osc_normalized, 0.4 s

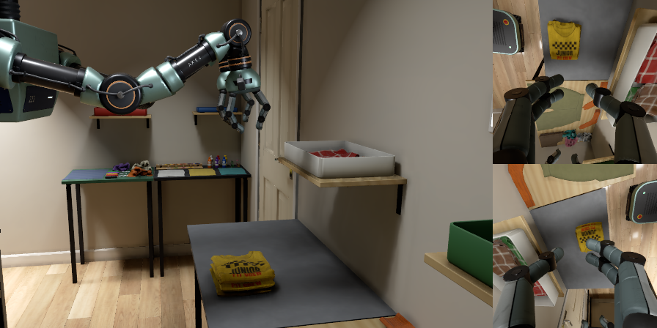R 697 -130 1307, 17 7 -98, -98 10 -16, 30, tips 0 -24 145, 12 23 147, -12 23 147. L 682 90 1308, 17 -7 -98, 98 13 16, 30, tips 0 24 146, 12 -23 147, -12 -23 147. Base. Camera 579 -1274 1413, 9 98 -18, 100 -9 1

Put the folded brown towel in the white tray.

done
